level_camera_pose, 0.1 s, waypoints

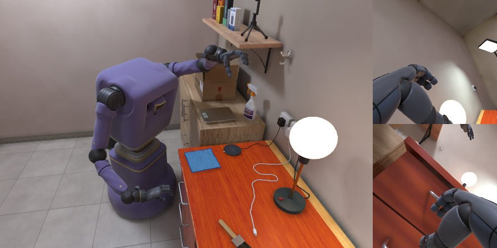R -96 976 816, 72 68 12, 67 -73 10, 48, tips 17 9 106, 26 72 106, 7 72 106. L 214 320 927, 27 54 -80, -60 74 30, 70, tips 17 3 106, 26 -83 107, 7 -83 107. Camera 1224, 0 54 84, 100 -1 0
R476744454572568512567427510048t500500500i500500500m500500500 L553580482527554420440574530070t500500500i500500500m500500500

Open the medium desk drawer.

R476752454573567512567426510047 L554587482527553420440575529069m500499500
